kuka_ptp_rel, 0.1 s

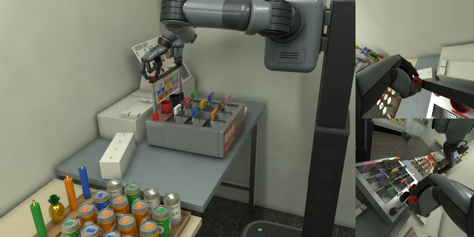R joints 62 58 -53 80 116 -83 -75, 589 -207 325, 0 0 -100, -27 96 0, 17, tips 15 28 123, 25 62 124, 6 62 124, -13 40 59. L joints 91 42 -96 104 63 -90 129, 597 64 327, -1 1 -100, -71 -71 0, 17, tips 17 -29 123, 25 -65 124, 6 -61 123, -13 -40 59. Torso joints 785. Base. Camera -81 1285 741, 39 -83 -40, -91 -40 -5

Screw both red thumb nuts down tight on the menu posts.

R: PTP_REL {A1 -1.76, A2 4.08, A3 -0.65, A4 6.14, A5 -2.87, A6 8.11, A7 11.41}
R: GRIP(2.6)
L: PTP_REL {A1 0.30, A2 4.11, A3 -1.86, A4 3.05, A5 -3.71, A6 8.94, A7 -9.83}
L: GRIP(2.2)
